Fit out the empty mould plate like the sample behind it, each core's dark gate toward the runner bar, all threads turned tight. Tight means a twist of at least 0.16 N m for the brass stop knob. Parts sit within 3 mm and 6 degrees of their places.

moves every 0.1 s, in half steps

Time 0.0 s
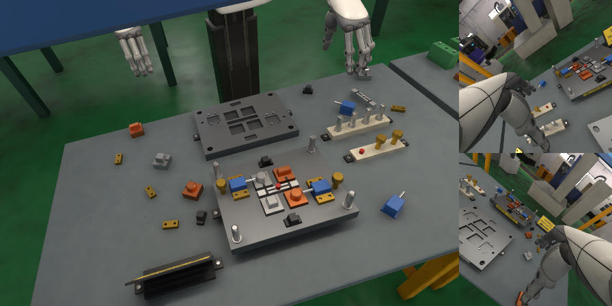C547 R426594434500600500536500407104t509490633i525612635m507613635r489613631e387488518 L556594412500600500464500593104t509510633i525388635m506387635r489387631e610536496

R501498504 L501498502
hold
R501498502
Re490498485 L501500504e499498498
Re485498481 Le499494496
R501500504e481498478 Le499492496
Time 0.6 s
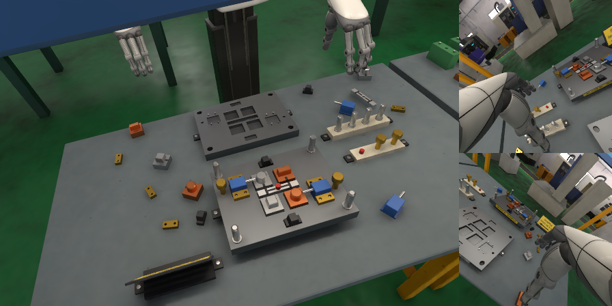C547 R426594434500600500536500407104t509490633i525612635m507613635r489613631e385487517 L556594412500600500464500593104t509510633i525388635m506387635r489387631e611535495

Re480498477 Le499492496
Re478496475 Le499488496
Re477496472 Le497486495
Re475496470 Le497484495
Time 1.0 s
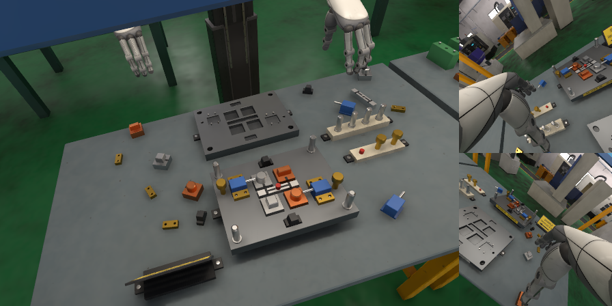C547 R426594434500600500536500407104t509490633i525612635m507613635r489613631e380486513 L555594412500600500464500593104t509510633i525388635m506387635r489387631e611532495

Re473498469 L501500502e498484493
Re473500471 Le497484495
Re475500472 Le497484495
Re477500472 Le497484495
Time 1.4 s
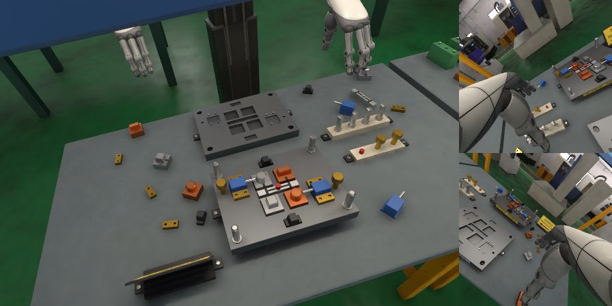C547 R426594434500600500536500407104t509490633i525612635m507613635r489613631e374485508 L555594412500600500464500593104t509510633i525388635m506387635r489387631e611528494

Re477502472 Le497484495
Re476502474 Le495484494
Re478504475 Le495484494
Re480506477 Le495484494
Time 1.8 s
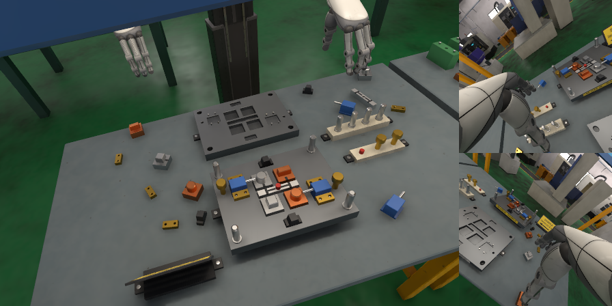C547 R426594434500600500536500407104t509490633i525612635m507613635r489613631e369485503 L555594412500600500464500593104t509510633i525388635m506387635r489387631e610524493

Re480506482 Le495486496
Re484506485 Le497490497
R501496504e487506488 L501496504e495490496
Re488506490 Le495492496
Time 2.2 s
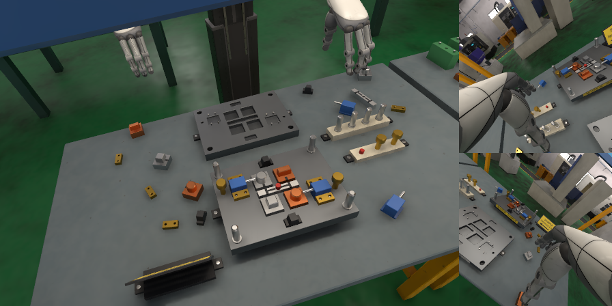C547 R426594434500600500536500407104t509490633i525612635m507613635r489613631e366485500 L555594412500600500464500593104t509510633i525388635m506387635r489387631e610520493

Re490506493 Le497494497
hold
R499496504 L501496502
hold
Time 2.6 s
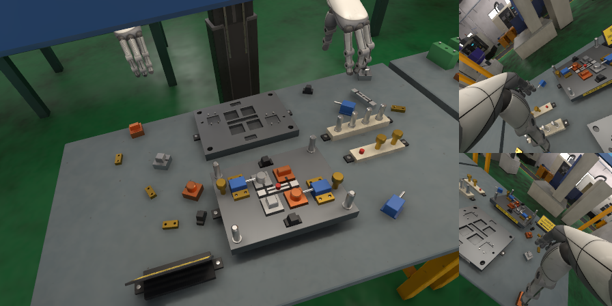C547 R426594434500600500536500407104t509490633i525612635m507613635r489613631e365486499 L555594412500600500464500593104t509510633i525388635m506387635r489387631e610520492

hold
hold
hold
B504496499
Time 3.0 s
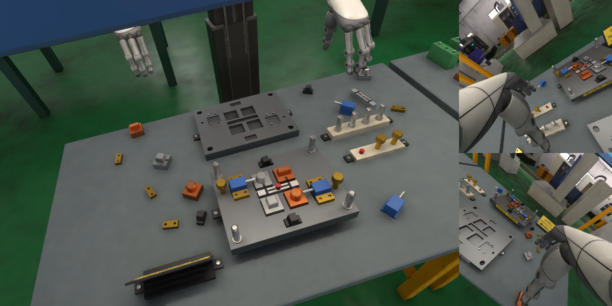C547 R426594434500600500536500407104t509490633i525612635m507613635r489613631e365486499 L555594412500600500464500593104t509510633i525388635m506387635r489387631e610519492

B511488496
B520478492
B529469489
B535462487
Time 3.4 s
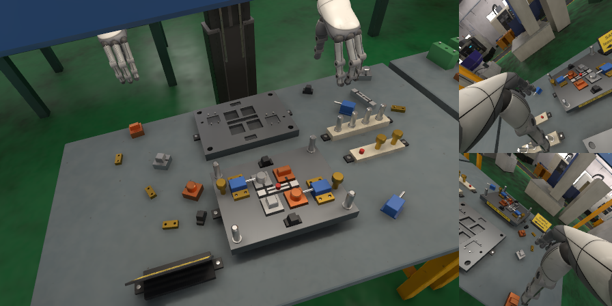C547 R417594423500600500534500406104t509490633i525612635m507613635r489613631e358486491 L545593397500600500466500594104t509510633i525388635m506387635r489387631e602520479

B539457486
B541455485
B541455485
B538458486
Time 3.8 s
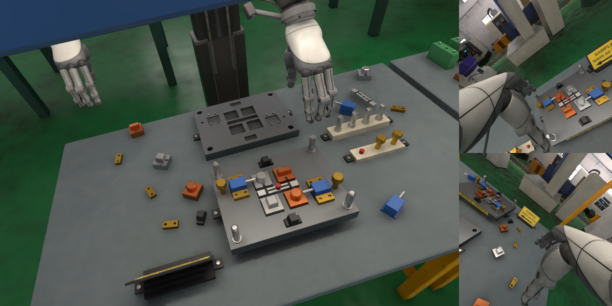C547 R397594402500600500529500404104t509490633i525612635m507613635r489613631e343486474 L524594371500600500471500596104t509510633i525388635m506387635r489387631e586519451

B533464488
B526472490
B518481493
B509490496
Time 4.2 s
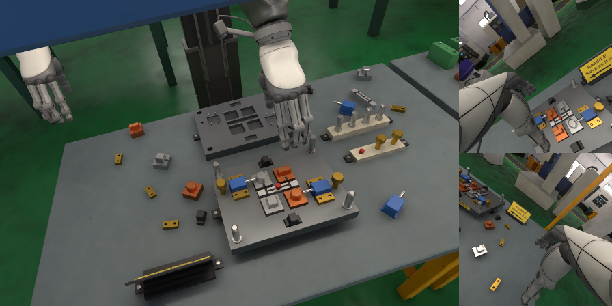C547 R386595391500600501527500404104t509490633i525612635m507613635r489613631e332485463 L512594356500600501473500596104t509510633i525388635m506387635r489387631e576519433

hold
hold
hold
hold
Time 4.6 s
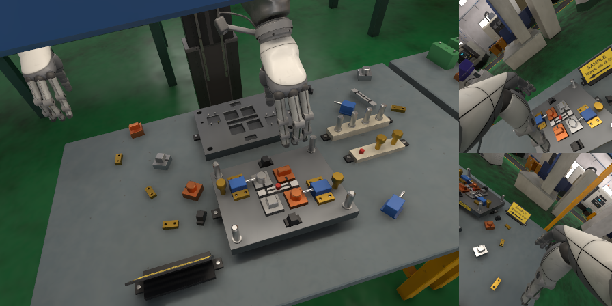C547 R387594393500600500527500404104t509490633i525612635m507613635r489613631e332485463 L513593358500600500473500596104t509510633i525388635m506387635r489387631e575519432

hold
hold
hold
hold
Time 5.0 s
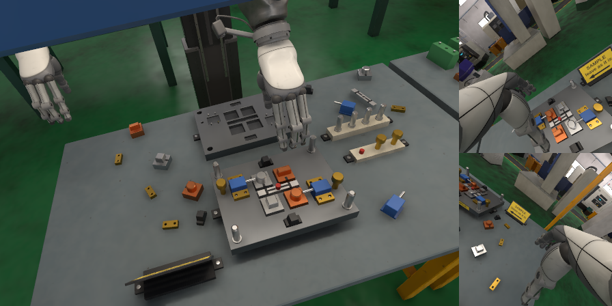C547 R386594392500600500527500404104t509490633i525612635m507613635r489613631e331486463 L512594357500600500473500596104t509510633i525388635m506387635r489387631e574519432

hold
hold
Li499500500m500503500
Li497500500m499521497r499514501
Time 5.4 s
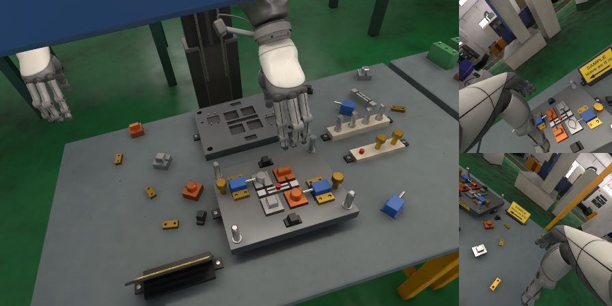C547 R386594392500600500527500404104t509490633i525612635m507613635r489613631e331486463 L512594357500600500473500596104t509510633i524387635m506389635r489387631e574519432

Li494500500m499551481r499542493
Li493500500m500559454r500565465
Lm501541451r501552445
Li497500500m501516465r502527453
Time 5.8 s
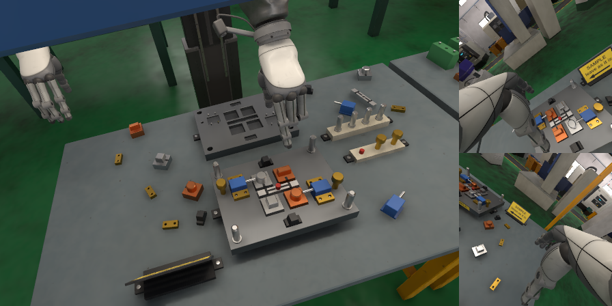C547 R386594392500600500527500404104t509490633i525612635m507613635r489613631e332485463 L512593357500600500473500596074t509510633i517389635m506452588r488455588e574519432

hold
Lm500501496r501501493
Lr500500494
Ri499500500m500497500
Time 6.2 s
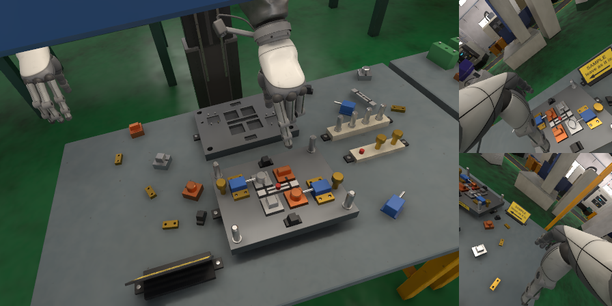C547 R386594392500600500527500404104t509490633i525612635m507613635r489613631e332486463 L512594357500600500473500596073t509510633i516388634m506453581r489457573e574519432

Ri497500500m499479497r499486501
Ri494500500m499449481r499458493
Ri493500499m500441454r500435464
Rm501459451r501448445
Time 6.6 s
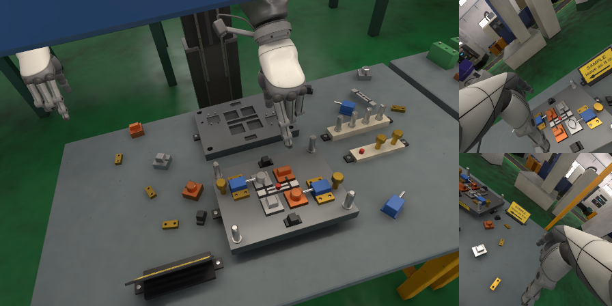C547 R386594392500600500527500404081t509490633i519612635m505563616r487569623e332485463 L512594357500600500473500596073t509510633i516388634m506453581r489457571e574519432

Rm501484465r502473453
hold
Rm500499496r501499493
Rr500501495
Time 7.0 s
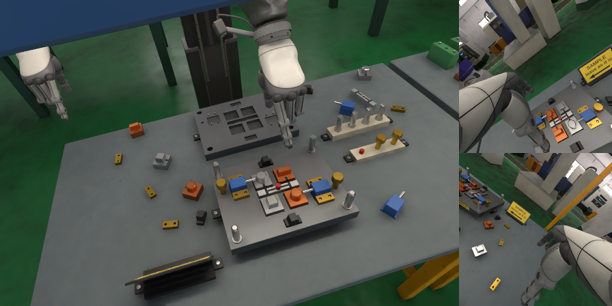C547 R386594392500600500527500404074t509490633i517612634m506547581r490543575e332485463 L512594357500600500473500596073t509510633i516388634m506453581r489457571e574519432

Rr500501496
L499500504499500502500
Rr500500499 L491502508502498509500
L477508516505496520500
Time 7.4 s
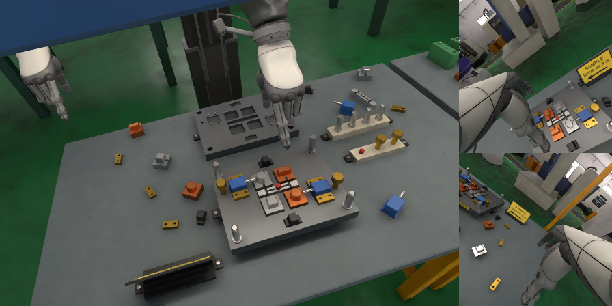C547 R386594392500600500527500404074t509490633i517612634m506547581r489544572e332485463 L510594358495600501472497596073t509510633i516388634m506453581r489457571e575520432

L459512528507494533500e507520504
L441514537511490547500e512532508
L425508543517486563500e521546514
L414494546521480577500e527554520
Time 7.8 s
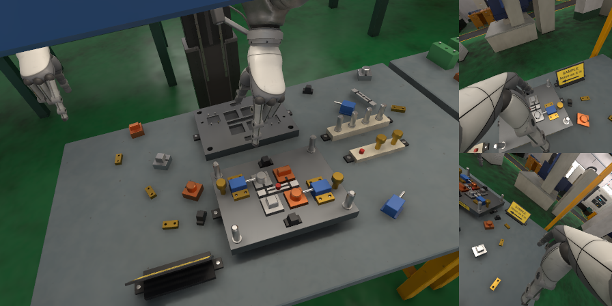C547 R386594392500600500527500404074t509490633i517612634m506547581r489544572e331485463 L494596366457590509469476592073t509510633i516388634m506453581r489457571e578527434

L409472547526472589500e530562525
L415448540531462601500e533566530
L431420528538454611500e536576540
L457396511546448620500e538584549
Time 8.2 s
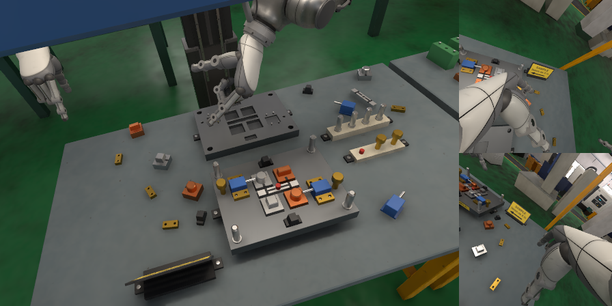C547 R386594392500600500527500404074t509490633i517612634m506547581r489544572e332485463 L475581372406533503479433571073t509510633i516388634m506453581r489457571e585539441

L495378490553440626500e534588554
L539374472561434632500e535594564
L589386457570430639500e533598574
L638412448575430643500e526602583
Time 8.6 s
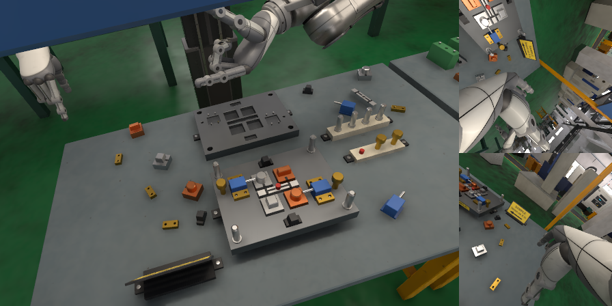C547 R386594392500600500527500404074t509490633i517612634m506547581r489544572e332485463 L487552362427452451535412533073t509510633i516388634m506453581r489457571e593555453

L675446451577430643500e520604589
L699480462579432644500e510602588
L705502483573436642500e506590587
L700536506571440637500e502578586
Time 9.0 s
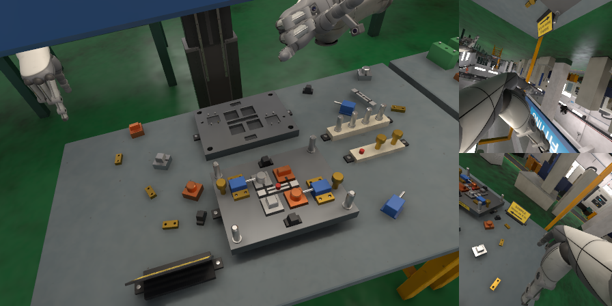C547 R386594392500600500527500404074t509490633i517612634m506547581r489544572e332486463 L533550354515466407591467527073t509510633i516388634m506453581r489457571e598572471

L685572529570442633500e498570585
L662600553568444624500e496564584
L630616577566448615500e494554584
L595622594565450604500e496544580
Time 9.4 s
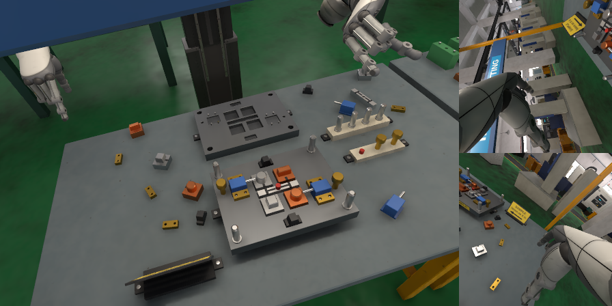C547 R386594392500600500527500404074t509490633i517612634m506547581r489544572e331486463 L566575367546545424575526561073t509510633i516388634m506453581r489457571e600584490

L564616608562454593500e495536576
L539604617560460582500e496530572
L520588618557464571500e496522565
L506572614554470559500e496514555
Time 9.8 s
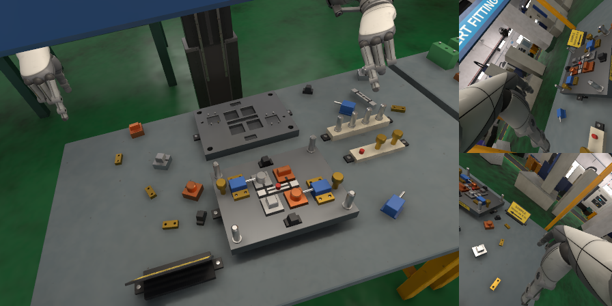C547 R386594392500600500527500404074t509490633i517612634m506547581r489544572e331486463 L572598393521591464537527589073t509510633i516388634m506453581r489457571e599591507

L501554604549474547500e499508548
L510540586542478535500e505500535
L527526564535480523500e512490522
L542514541528484512500e516484509
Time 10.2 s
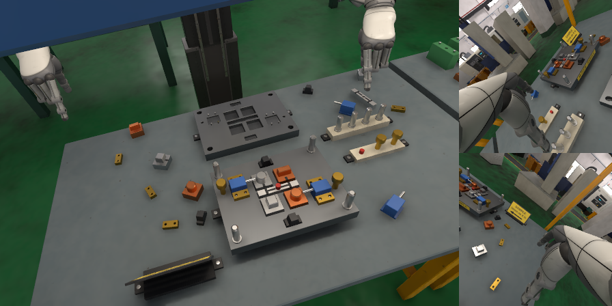C547 R386594392500600500527500404074t509490633i517612634m506547581r489544572e331486463 L575606410502600493518507598073t509510633i516388634m506453581r489457571e600591517

L543504523519488506500e515484500
L530500513512494503500
L513498506
hold
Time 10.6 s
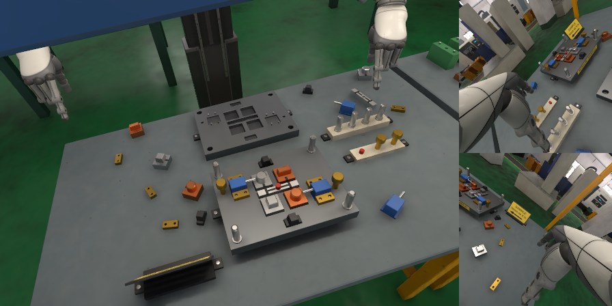C547 R386594392500600500527500404074t509490633i517612634m506547581r489544572e331486463 L580607413499600500514500599073t509510633i516388634m506453581r489457571e602589517

hold
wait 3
L501498504
hold
hold
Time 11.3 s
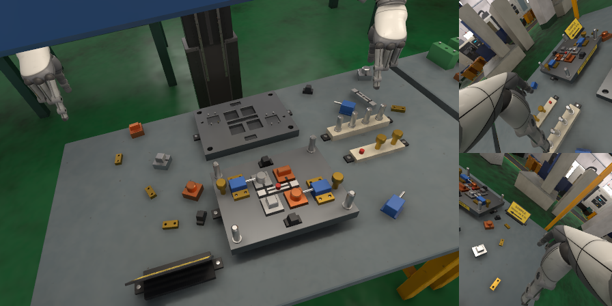C547 R386594392500600500527500404074t509490633i517612634m506547581r489544572e331486463 L580607413500600500514500599073t509510633i516388634m506453581r489457571e602589517

hold
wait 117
R509504496500502500500t501505501i500491502 L497504510t501495501i500507501
R520512489500504500500t501508501i499488502 L492512521501500502500t501492501i500511501
R535524479498506499500t502511500i500486501 L486522535501502504500t502489501i500512501
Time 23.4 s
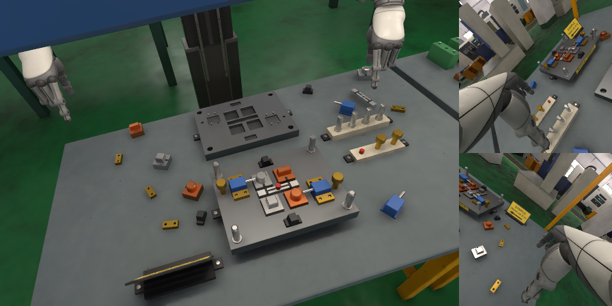C547 R388595391500600500526500403069t509493634i517608635m506547581r489544572e330490461 L579608414499600500514500599068t509507634i516392635m506453581r489457571e602589519

R551534469498510499500t502511500i500488500 L480532548500504506500t502489500i500511500
R564542460500512500500t502510500i500490500 L474542559502504509500t502491500i500510500
R575548455499514502500t502509500i500490500 L470546566503504511500t502491500i500511500
R583552451499514502500t502510500i500490500 L469550570503504511500t502491500i500511500
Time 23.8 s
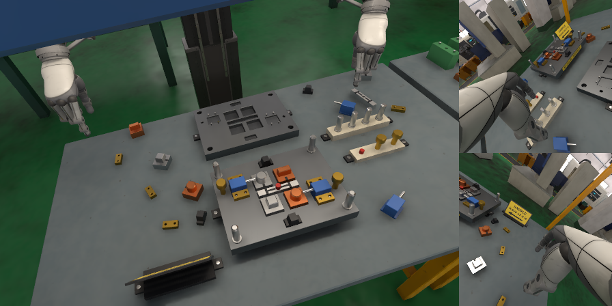C547 R401605382501600501517501401046t511507634i516591636m506547581r489544572e325528454 L573617427493600501517500599046t511493634i516408635m506453581r489457571e598592533

R585550450498514501500t502511500i500489500 L471554573502504513500t502490500i500511500e466514580
R583550449498514501500t502511500i500495500 L470554575502506513500t502491500i500511500e464510579
R583550451498514501500t502509500i500495500 L470552575503506511500t502491500i500505500
R581550451498514499500t500504500i501492499m500500499r500500499e584594435 L470552575503504511500t502492500i500504500
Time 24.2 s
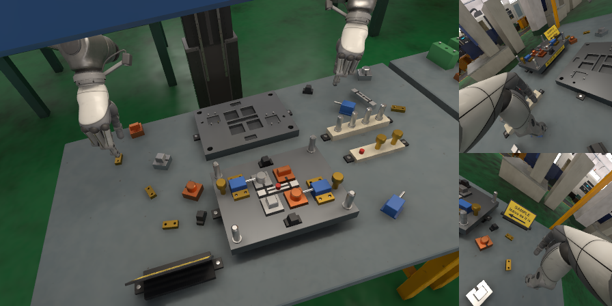C547 R416615372500600501508501400030t513519634i517582636m506547581r489544572e339558440 L567627440485599503520500598030t513483634i517420636m506453581r489457571e591594551

R581550451498514499500t499496500i499498500 L468552574503504511500t499500500i500504500
R579550450498514501500t500498500 L469550572503506511500t500491498i501516497m500500497r500499498
R580550448498514501500t500502500i499502500 L470548568503506511500t500501500i500501500m500499500r500499500
R579550450498514499500t501512499i501489498m500500499r500500499 L476544562504504509500t500499500i500498500
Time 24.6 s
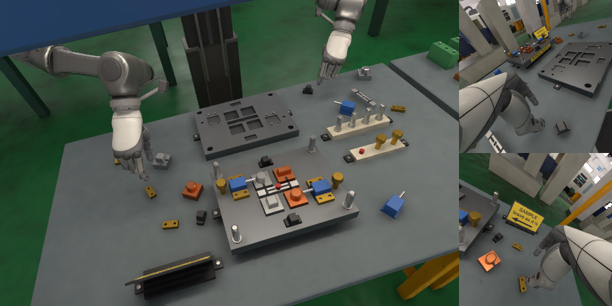C547 R436628360500600501496501400028t513519634i516579636m507547580r489544571e359574428 L559640458476597506524500597017t514475633i517431634m507453579r489456570e584592566

R579550450496514499500t500501500i500500499m500500501r500500501 L478538554502502509500t500501501i499492501
R579550450496514501500t500502500i500499500r500500501e603538461 L483526539502502507500
R577548450498514501500t499497501i499506501 L489516524
R570544452498514499500t500499500 L494508513
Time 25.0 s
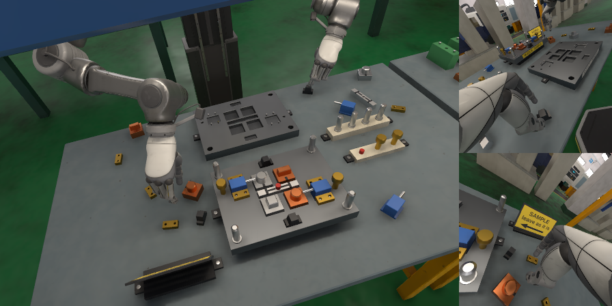C547 R453639349499600501485501401023t514523634i516577635m507547580r489544571e381583420 L555646466472596508526500597022t514476634i516423635m507452580r489456571e581589573

R562540460496512499500
R543526473496508499500
R523514484
R509506492498502499500
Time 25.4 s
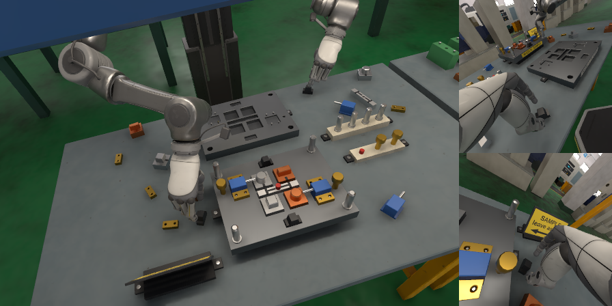C547 R463646342500600501479501402024t514522634i516579635m507547581r489544571e395586417 L555646467472596508526500597022t514476634i516423635m507452580r489456571e580589574

R501500498
hold
hold
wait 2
R498496501 L498498499
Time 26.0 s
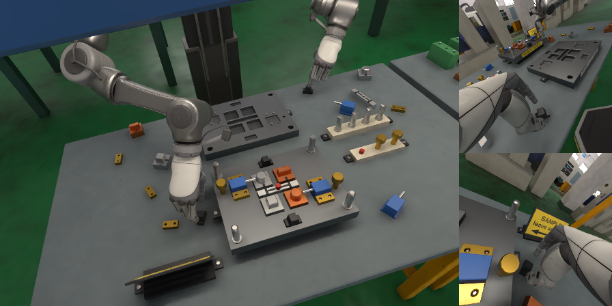C547 R464646342500600500479500402025t514522634i516579635m507547581r489544571e395586417 L555646467472596508526499597022t514476634i516423635m507452580r489456571e580589574

hold
L496498501
R498498501
hold
L499498502
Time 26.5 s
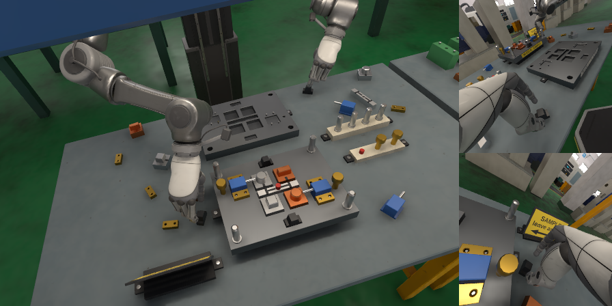C547 R463646342500600500479500402025t514522634i516579635m507547581r489544571e395586417 L555646467472596508526499597022t514476634i516423635m507452580r489456571e580590574

L498504499500504500500t501495500i500503500
L497514497499508502500t501494500i500504500
L497522497499508502500t501494500i500504500
L496528499t501495500i500504500e495512490
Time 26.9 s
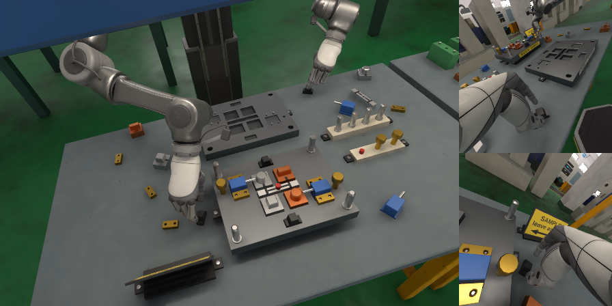C547 R463646342500600500479500402025t514522634i516579635m507547581r489544571e395586417 L554648466472595509529500596016t515472634i517425635m507453580r489456571e582590572

L496526499498502499500t501496500i500504500e490514493
L498516501t501496500i500504500e495508494
L498508501t501496500i500504500e499504496
L498502501t501496500i500504500e499504496
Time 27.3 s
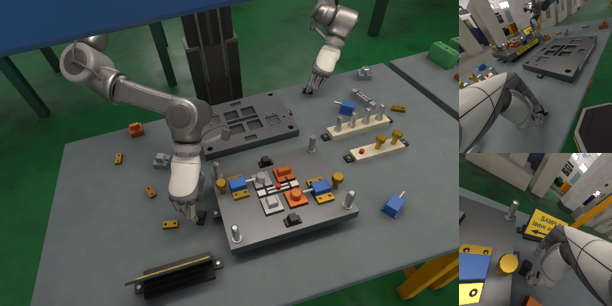C547 R463646342500600500479500402025t514522634i516579635m507547581r489544571e395586417 L554654466472596509531500595009t516466634i517430635m507453580r489456571e581591571

Lt500499500i500505500e499502496
Lt500502500i500505500
Lt500495499i500505499
Lt502481494i502516494m500500497r500500498
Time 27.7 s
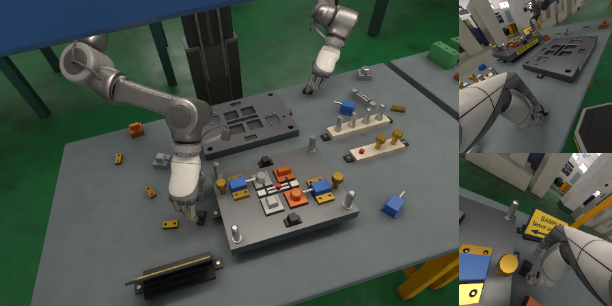C547 R463646342500600500479500402025t514522634i516579635m507547581r489544571e395586417 L554654466472596509531500595006t516466634i517434636m507453580r489456571e580592571

Lt504468487i505526488r500500497
Lt504466485i506529486m500500496r500500497
Lt504467485i506530486m500500497r500500497
L498492501t504467485m500500497r500500497
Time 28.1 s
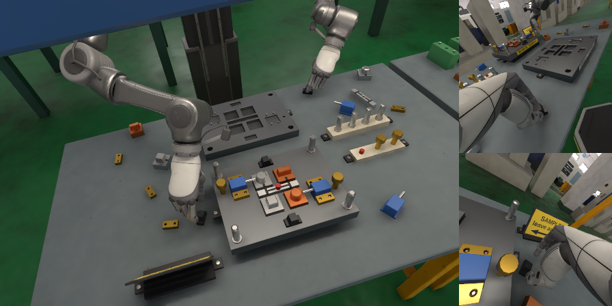C547 R463646342500600500479500402025t514522634i516579635m507547581r489544571e395586417 L554654466472596509531500595003t516463634i517435635m507452577r489456568e580592571

L494480500500498500500t504467485m500500497r500500497
L476470497500494500500t504468485i506530485m500500497r500499497
L452466492500490500500t504468485m500500497r500499497
L427464487500484500500t503468485m500500497r500499497
